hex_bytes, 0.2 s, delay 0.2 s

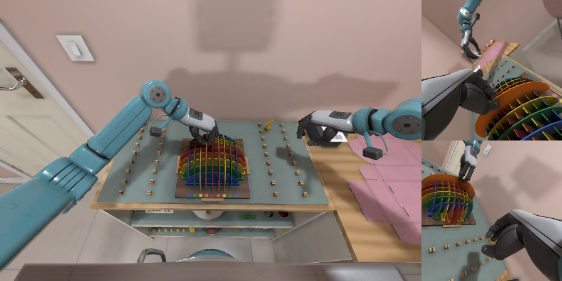R 298 411 328, -9 99 11, -63 -14 77, 20, tips 15 30 124, 21 64 125, 4 64 125. L -14 446 342, 12 99 0, -99 12 0, 0, tips 15 -40 124, 21 -52 125, 4 -53 125. Base. Head 0 52. Camera 626, 0 79 61, 100 0 0

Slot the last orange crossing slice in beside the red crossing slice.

800800800800800800CB7800800800800800800800800800801807833800800800FFF7FB80C7FF7F78127F8800800800800800800800800
